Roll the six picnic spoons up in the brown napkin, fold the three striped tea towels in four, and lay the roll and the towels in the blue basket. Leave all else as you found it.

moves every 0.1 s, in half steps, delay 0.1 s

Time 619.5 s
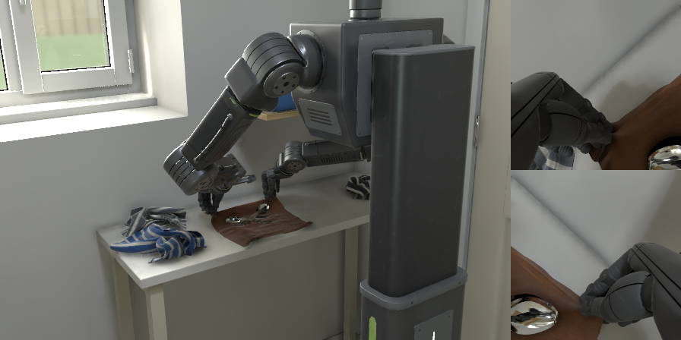C517 R509643661490598516448480583000t512536605i518542605m504543606r490538603l477540592e597587614 L468643635489598517552520417000t513463605i519456606m504463604r490462603l476460592e466583538

L503492489
hold
R504498499
hold
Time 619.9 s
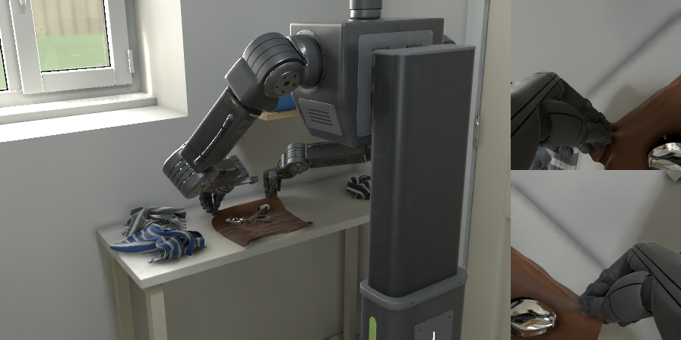C517 R510641659487597520448476582000t512536605i518542605m504543606r490538603l477540592e600588613 L469642634487597520551524418000t513463605i519456606m504463604r490462603l476460592e465584535

L499498496
hold
hold
R506496497501502501500 L502496493503500500500
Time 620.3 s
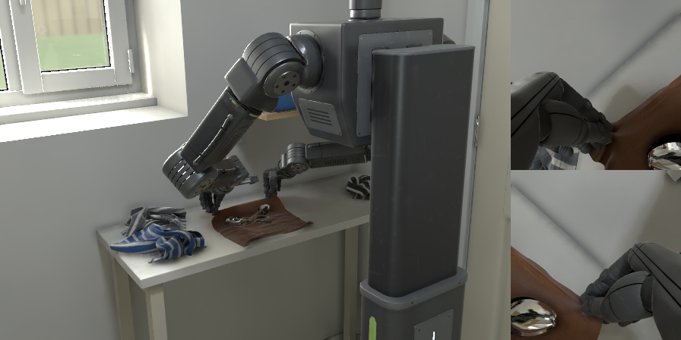C517 R510641659487597520448476582000t512536605i518542605m504543606r490538603l477540592e600588613 L469642633487597520551524418000t513463605i519456606m504463604r490462603l476460592e465584535

R509494495504502502500 L503494492504500502500
R510492490506502503500 L505492487506500503500
R512490489506500503500 L506490486506500503500
R510490488506500503500 L508490485506500503500
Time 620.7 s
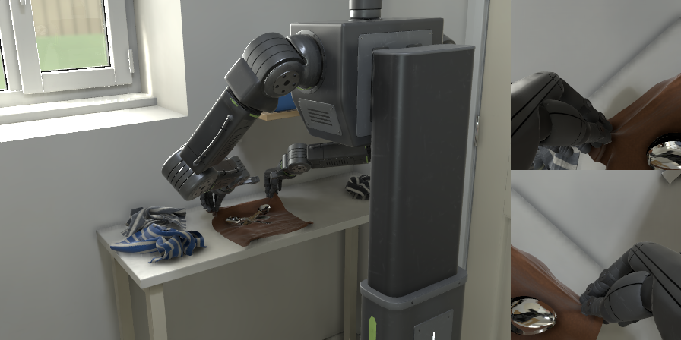C517 R511641658486597522449474582000t512536605i518542605m504543606r490538603l477540592e601589612 L470641632486596522551526418000t513463605i519456606m504463604r490462603l476460592e465584534

R510490488506500503500 L506490486506500503500
R510492488506500503500 L506490486507498504500
R510492488506500503500 L506492486
R510494488507500504500 L508492485507500504500e495500489
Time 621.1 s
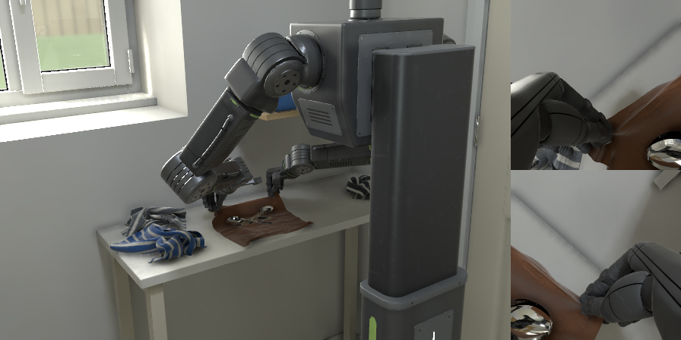C517 R512639656484596525450470581000t512536605i518542605m504543606r490538603l477540592e604590611 L471639631484595526551530419000t513463605i519456606m504463604r490462603l476460592e465585531

R510494488507500504500 L508494485507500504500
R510494488507500504500e513502496 L506494483507500504500
R510496485506500503500e513502496 L506496483504500504500
R510496485507500502500e511502495 L508496482504500504500
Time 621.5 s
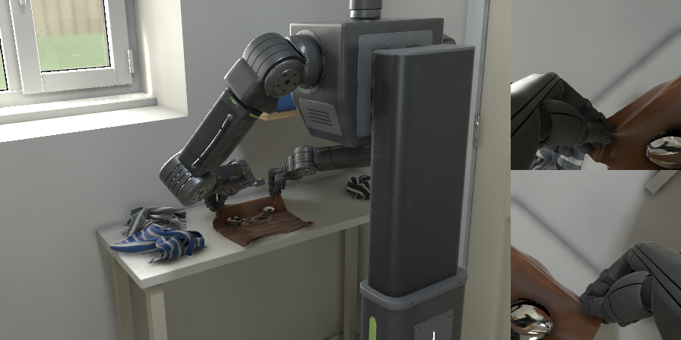C517 R513638654482594529450466580000t512536605i518542605m504544606r490538603l477540592e606591609 L472638628482594529550534421000t513463605i519456606m504463604r490462603l476460592e465585529

R512496486507502502500 L508496485507500504500
R509496492506502503500 L506496489
hold
hold
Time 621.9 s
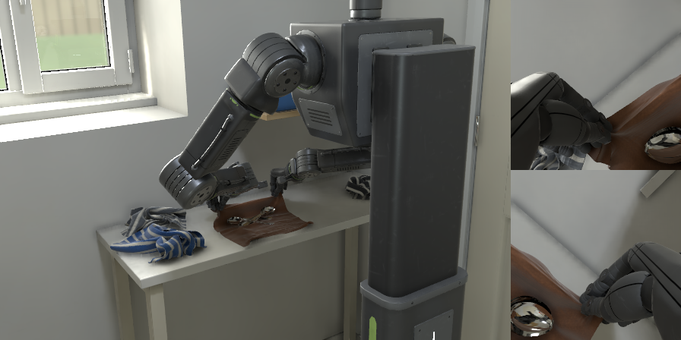C517 R514638652480593532451463579000t512536605i518542605m504544606r490538603l477540592e608591608 L474638627480593532549538422000t513463605i519456606m504463604r490462603l476460592e465586526

hold
R506500495503500500500 L502502493501500501500
R509502489506498503500 L506504486504500504500
R512504483508498503500 L508506482505500506500
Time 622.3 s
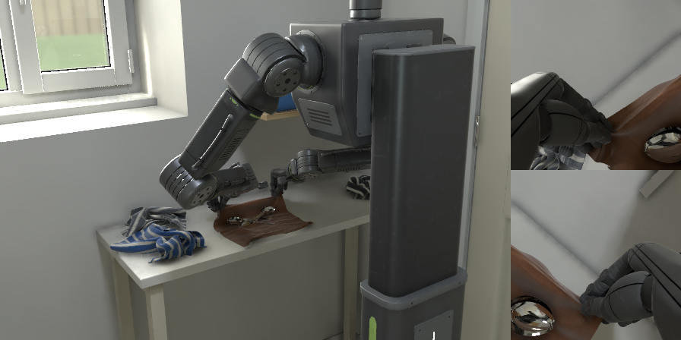C517 R515638652480592532452462579000t512536605i518542605m504544606r490538603l477540592e609592607 L474638626480592533549538422000t513463605i519456606m504463604r490462603l476460592e465586526

R513506482508498503500 L509506480505500506500
R513506482508500503500 L508506482505500506500
R513506485507500504500 L508508482507500504500
R512508486507500504500 L506508483507500504500
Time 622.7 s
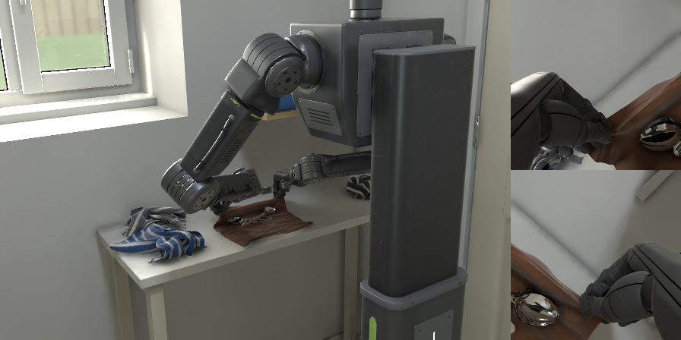C517 R516639649478590536452457577000t512536605i518542605m504544606r490538603l477540592e611593605 L476639624477590536548543423000t513463605i519456606m504463604r490462603l476460592e466588523

R510508488508500506500 L508510482507500504500
R510510488510500505500 L506512483508500506500
R510512488507500504500 L508512485508500506500
R510512488507500504500 L506514486508500506500
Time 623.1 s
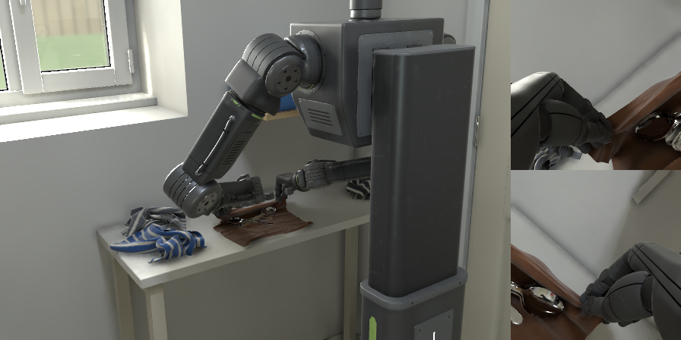C517 R518640647475588540453452574000t512536605i518542605m504544606r490538603l477540592e613594602 L477641621475588540546547425000t513463605i519456606m504463604r490462603l476460592e468589521

R510512488507500504500 L506512486507498504500
R510512488508500503500 L506514486507498504500
R509512489508500503500 L506514486505500506500
R509514489507500504500 L505516487505500506500
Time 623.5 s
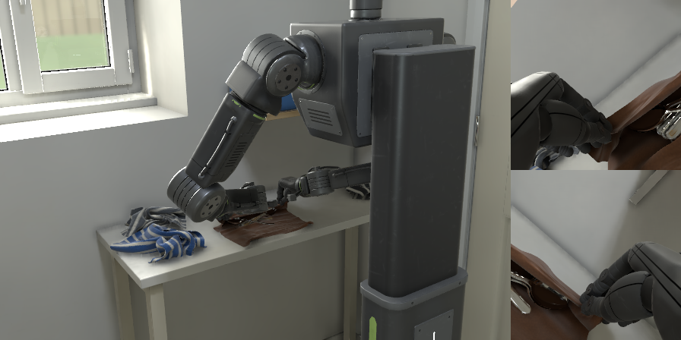C517 R519643645473586544454448572000t512536605i518542605m504544606r490538603l477540592e614595599 L478643619473586544545552427000t513463605i519456606m504463604r490462603l476460592e470591519

R507514490507500504500 L505516487507500504500
R509514492507500504500 L505516487507500504500
R507514493507500504500 L503514489507500504500
R506510495 L502510493
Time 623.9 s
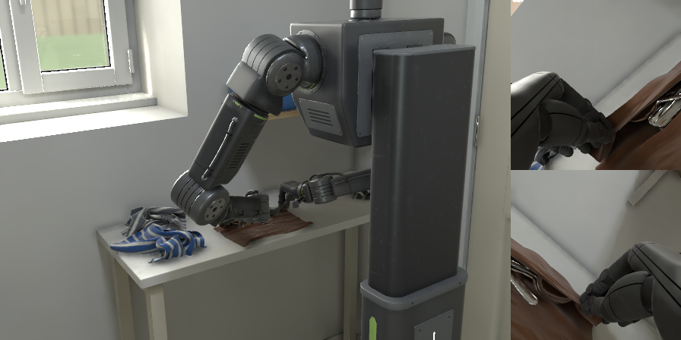C517 R520645643470583547455444570000t512536605i518542605m504544606r490538603l477540592e614596597 L479646618470583547544556429000t513463605i519456606m504463604r490462603l476460592e472592518

R504506496
hold
hold
hold
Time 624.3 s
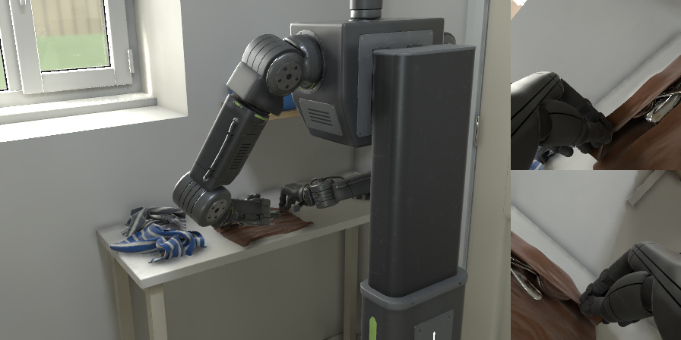C517 R520646643469582548456443569000t512536605i518542605m504544606r490538603l477540592e614597596 L479647617470582548543557430000t513463605i519456606m504463604r490462603l476460592e473593518

Rt506537477i497479488
Rt504527485i498486493m500493495r499505500l499504500
Rt502504496i499504500m500504498r499511501l498511501
Rt501488500i499508499m500511500r500516500l499517500
Rt501484500i500515500m501512500r500511500l500513500
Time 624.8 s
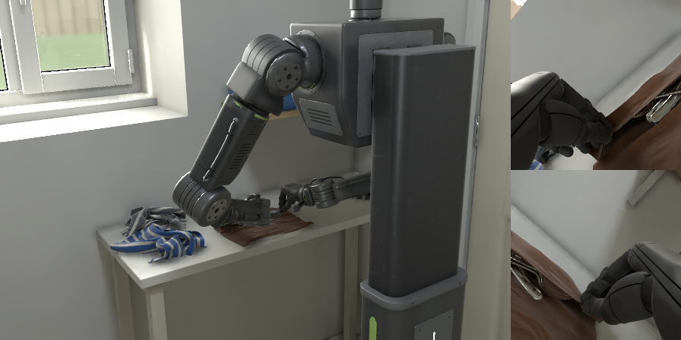C517 R520646643469582548456443569000t512537603i518545606m503547605r489545603l476547592e614597595 L479647617470582548543557430000t513463605i519456606m504463604r490462603l476460592e473593518

Rt500484501r501507499l501507499 Lt506467478
Rt500492501i500507501m500504500r500505499l501504499 Lt507470480i496522488m500503499
Rt500498500i500501500
hold
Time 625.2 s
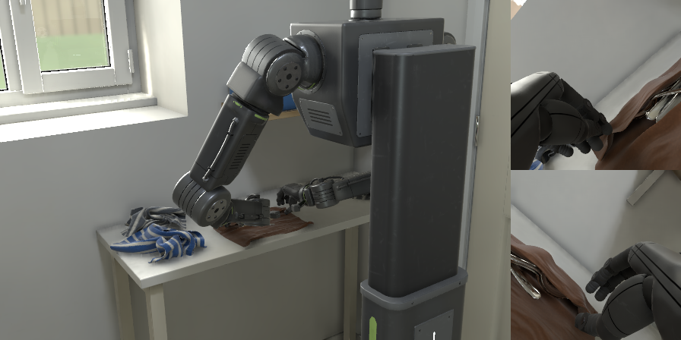C517 R520646643470582548456443569023t513521605i518557606m503557605r489555602l476558591e614597596 L479647617469582548543557430000t512454602i519459605m504468601r490462603l476460592e473593518

Rr500501500
Lt501509502i499500500m499491504r500496500l500496500
hold
Lt500508501m499490504
Li500502499
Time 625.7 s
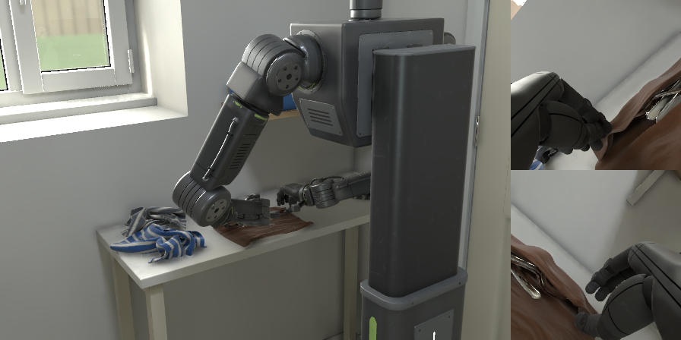C517 R520646643470582548456443569022t513522604i518556605m503557605r489557602l477559591e614597596 L479647617469582548543557430000t512457603i519456606m504468601r490458602l476457592e473593518

Lt500503500i500503499m498491504
hold
Lt500502500i500503499
R502494496t500499500i500501500r500501500l500501500 Lt499503500
R503486492497500500500 Li500502499
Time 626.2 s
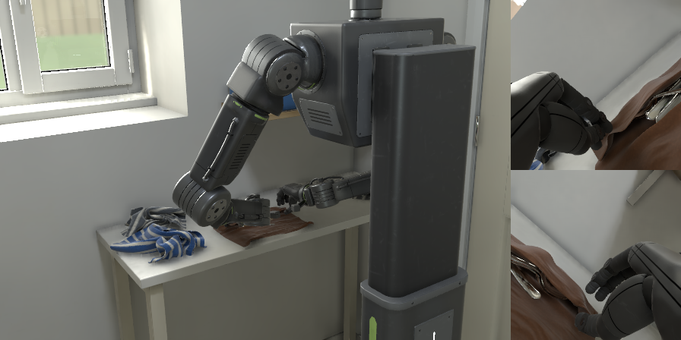C517 R520646643470582548456443569022t513522604i518556605m503557605r489557602l477559591e614597596 L479647617469582548543557430000t512457601i520457606m504467600r490458603l476456592e473593518

R506482486492500500500l500500501 Lm497492505
R506480483489498500500 Li500501500
R508482482484496501500t500502500i500498500m500499500r500498500l500497500
R508486479483494502500t501512497i500493498m500496499e524488516
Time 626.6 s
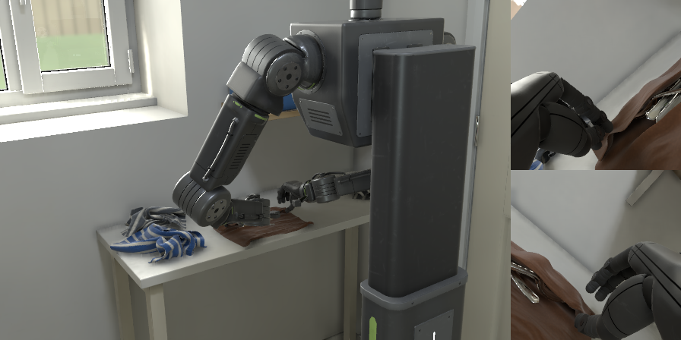C517 R521643641470584544455446572023t513521604i518557605m503557605r489558602l476559592e616596596 L479647617469582548543557430000t512457601i520457606m504467600r490458603l476456592e473593518

R508490476479492504500t500504500i500496500m500496500r500496500l500497500 Lt498504500
R509492475477492502500t501508498i500495499m500497499
R508492479480494502500t499496502i500501501m500499501r500499500 Li500501500
Rt500504499i500497499m500498499r500499500
